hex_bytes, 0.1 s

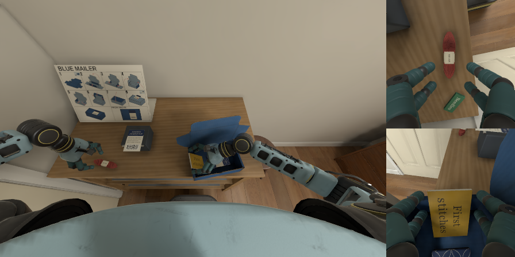R 10 560 181, -78 62 -10, -15 -3 99, 82, tips 19 -49 131, 19 49 132, -19 49 131, -19 -49 131. L -435 540 184, 0 100 0, -22 0 -98, 48, tips 19 32 131, 19 -32 131, -19 -32 131, -19 32 131. Base. Head 0 58. Camera 1426, 0 85 53, 100 0 0

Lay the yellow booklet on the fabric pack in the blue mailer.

800800800800800800757800800800800800800800800800800800800800800800800800800909800800800800800800800800800800800800800800800800800
